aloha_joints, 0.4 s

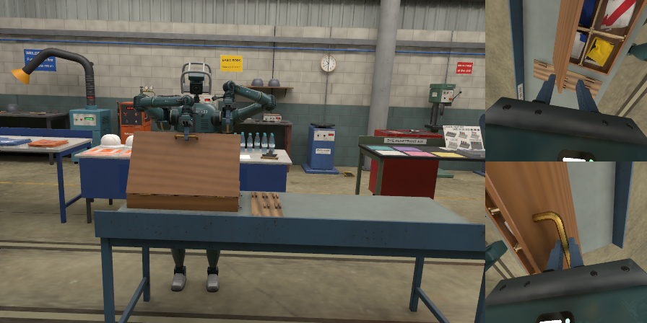R joints 109 15 -91 91 94 -91 -12, 479 -6 374, 25 -1 -97, 97 -3 25, 12. L joints 129 55 -94 114 107 -97 -32, 408 222 464, 30 -1 -95, -95 3 -30, 40. Torso joints 485. Base. Camera 2490 272 663, -98 2 -20, 1 100 3
[2.256, 0.961, -1.645, 1.998, 1.873, -1.689, -0.557, 0.36, 1.905, 0.264, -1.587, 1.589, 1.647, -1.581, -0.218, 0.11, 0.485, 0.000, 0.000, 0.000]

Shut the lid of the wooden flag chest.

[2.262, 1.088, -1.632, 1.989, 1.923, -1.799, -0.669, 0.36, 1.879, 0.295, -1.585, 1.799, 1.658, -1.582, -0.050, 0.08, 0.485, 0.000, 0.000, 0.000]
